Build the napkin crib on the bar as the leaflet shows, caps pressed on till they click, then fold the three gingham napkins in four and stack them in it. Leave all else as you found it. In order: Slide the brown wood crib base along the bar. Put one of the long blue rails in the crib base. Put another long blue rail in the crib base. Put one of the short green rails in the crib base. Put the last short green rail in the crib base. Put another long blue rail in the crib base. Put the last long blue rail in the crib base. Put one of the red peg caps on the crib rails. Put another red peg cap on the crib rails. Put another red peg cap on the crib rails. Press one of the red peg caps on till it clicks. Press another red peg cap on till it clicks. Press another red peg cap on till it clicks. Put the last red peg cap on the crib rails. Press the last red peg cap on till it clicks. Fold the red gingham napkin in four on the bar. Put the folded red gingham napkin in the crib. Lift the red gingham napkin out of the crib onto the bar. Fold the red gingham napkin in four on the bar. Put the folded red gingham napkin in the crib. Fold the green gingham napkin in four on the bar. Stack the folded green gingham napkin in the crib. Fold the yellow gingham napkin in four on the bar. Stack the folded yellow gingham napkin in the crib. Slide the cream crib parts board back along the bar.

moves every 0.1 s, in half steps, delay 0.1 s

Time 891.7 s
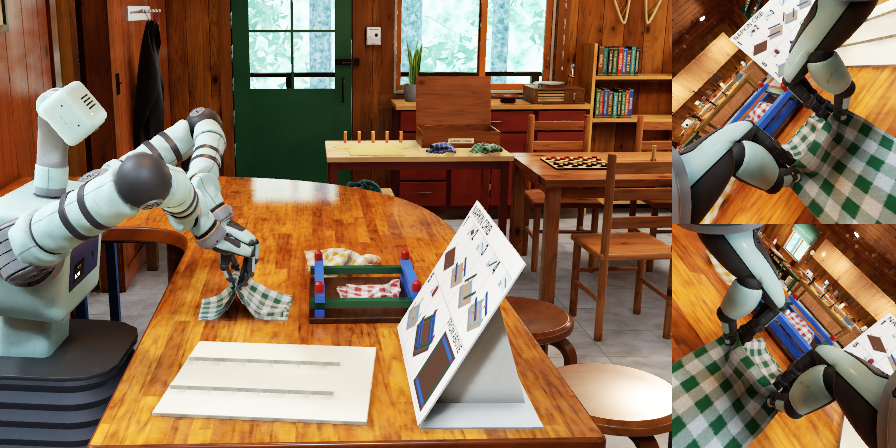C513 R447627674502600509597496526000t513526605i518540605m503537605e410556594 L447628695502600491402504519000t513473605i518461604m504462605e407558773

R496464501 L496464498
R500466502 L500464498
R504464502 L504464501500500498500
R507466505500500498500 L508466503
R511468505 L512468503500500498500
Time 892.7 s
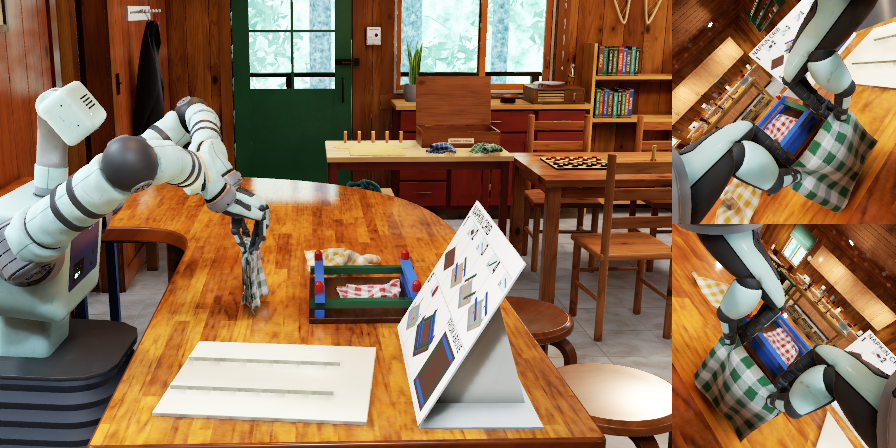C513 R454609675505599509596493527000t513526604i518540605m503537605e405550594 L454609697505600491402506518000t513473605i518461604m504462605e400552776

R530496506 L530496504501498496500
R531498506501500496500 L530498504499498496500
R531498506 L530498504499500496500e533522480
R530500506499498496500 L530500504501500496500
R527500507499498494500 L530500504501500496500
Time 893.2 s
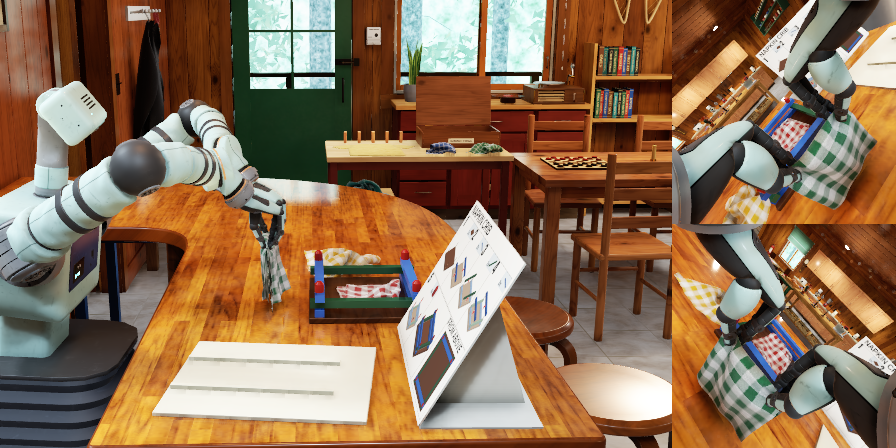C513 R464607677507599509596491527000t513526604i518540605m503537605e408552596 L464607699508599491402510518000t513473605i518461604m504462605e402554776

R529502508501500494500 L530502506501500494500
R529504510501500494500 L529504508501500494500
R527508511501500494500 L529506510499500494500
R527510511501500494500 L527508509499500492500
R527510513501500492500e532540534 L525510511501498492500
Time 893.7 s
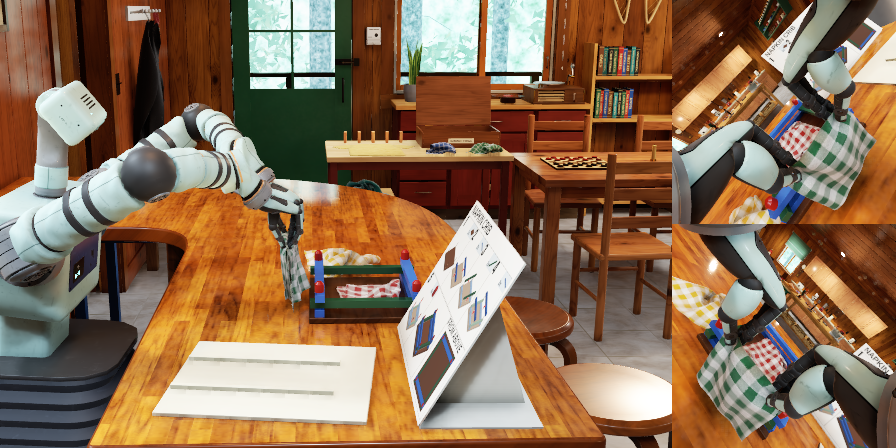C513 R474608679512599509595486527000t513526604i518540605m503537605e411555600 L474608701513599491403514518000t513473605i518461604m504462605e404557775

R525510513501500492500 L525510511501500494500
R525510511501500492500 L527512509501500494500
R525512507501500492500 L528512505499500492500
R526514505499500494500 L528514504499500492500
R526516501499500494500 L526514501501500492500
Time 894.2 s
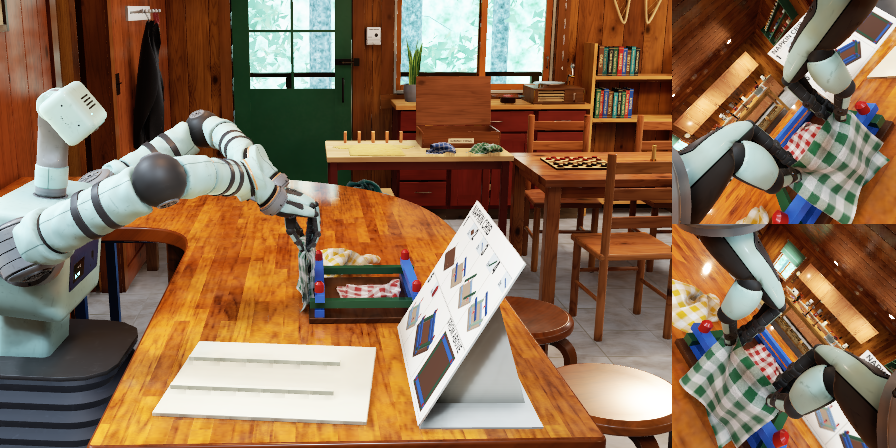C513 R483611683519598509594479527000t513526604i518540605m503537605e415559605 L483611704519598491404521517000t513473605i518461604m504462605e407561776

R524516501501500492500 L526516499501500494500
R524516501501500492500 L525518497501500494500
R524520499501500494500 L524518499501500494500
R522522501501500494500 L524520499501500494500
R522522501499500494500 L522524499499500494500
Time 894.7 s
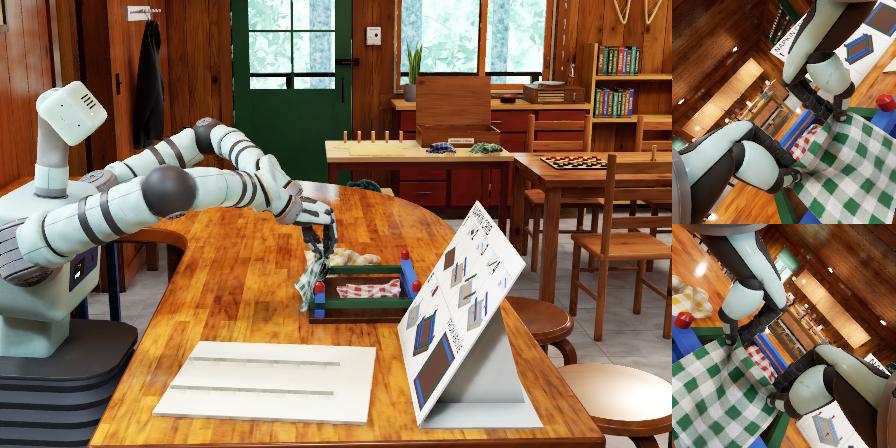C513 R493615683524597509593474528000t513526604i518540605m503538605e418564607 L492615705525596492405526518000t513473605i518461604m504462605e411565774

R522522501499500492500 L522526501499500494500
R520526501501500492500 L520524501501500494500
R518526498501500494500 L520524499501500494500
R516526500501500496500 L522524499501498494500
R516526502499500496500 L522524499501498494500e538536454
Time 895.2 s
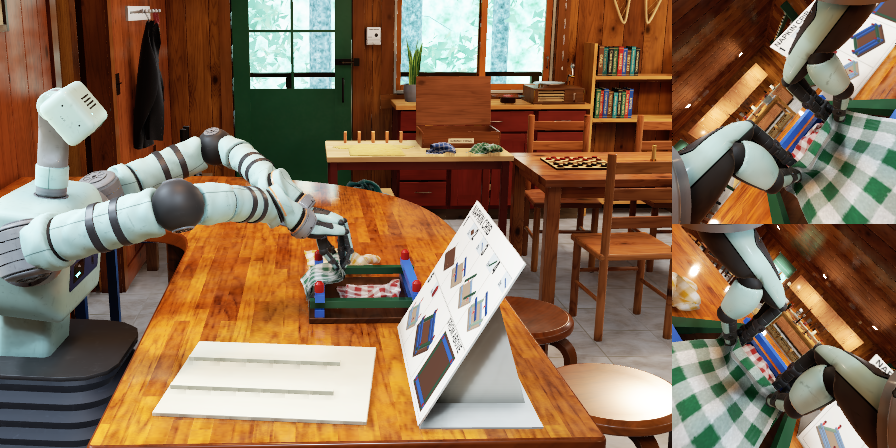C513 R501621683530595509591468528000t513527604i518540605m503538605e421571610 L501621705531595491407532518000t513473605i518461604m504462605e414571772

R514526504498498498500 L522524501
R509526507 L522522501500500498500
R507528509500496500500 L522522499
R505528511502496500500 L521524497500502500500
R502530512 L517526494
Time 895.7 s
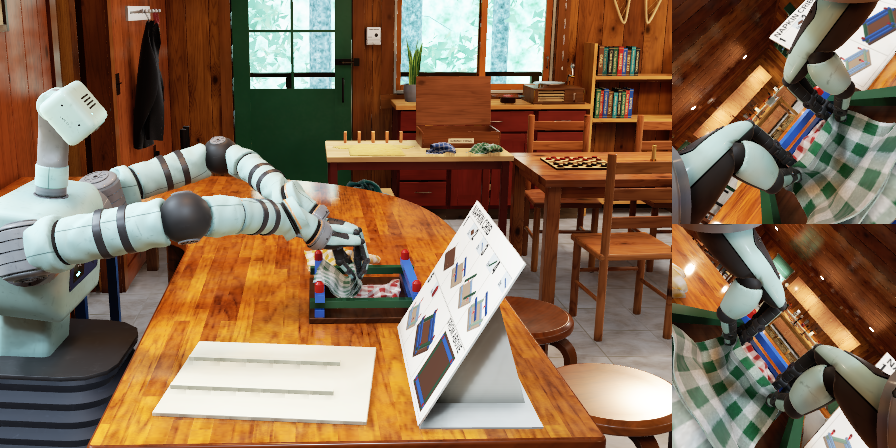C513 R510626684533594509590466527000t513527604i518540605m503538605e423577614 L510626705534594492408535517000t513473605i518461604m504462605e418576768

R498530514504498502500 L513526492502502498500
R494530517 L509528491
R490530519506498503500 L507528489500504500500
R485528520507498505500 L502528488
R479524522509498505500 L496526485502506502500
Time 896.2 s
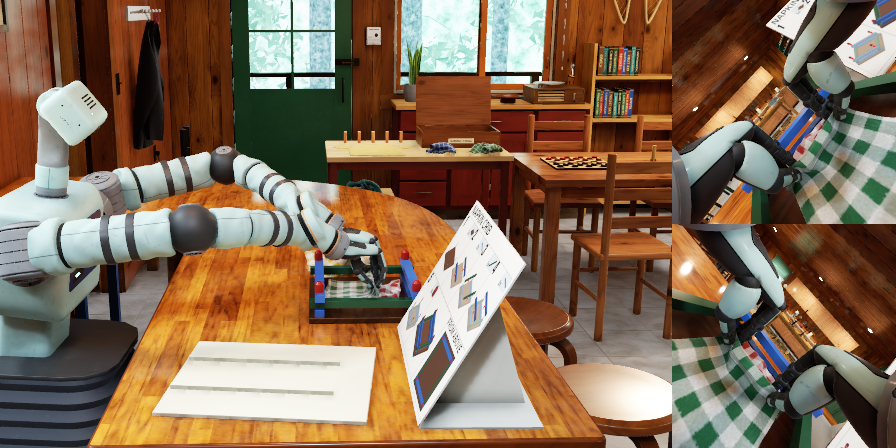C513 R520631684535593509589464527000t514527604i518540605m503538605e425584621 L519631706536593492409537517000t513473605i518461604m504462605e421581764

R469520522 L490522485
R463516522 L482520482
hold
hold
hold
